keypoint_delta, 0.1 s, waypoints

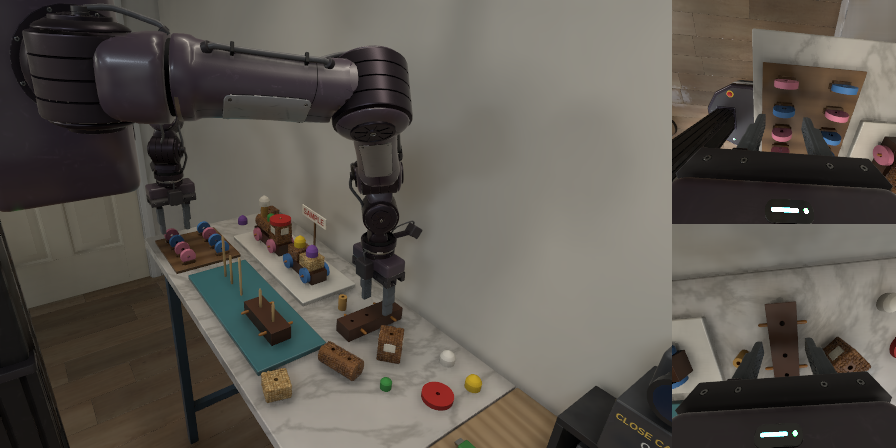R 108 547 776, 6 100 3, 57 0 -82, 57. L -400 531 1056, 0 100 0, 82 0 57, 51. Base. Camera 604, 2 43 90, 100 -4 0

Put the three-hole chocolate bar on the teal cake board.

R500510500503499497497499504 L500499499500500501501500500 B500500500
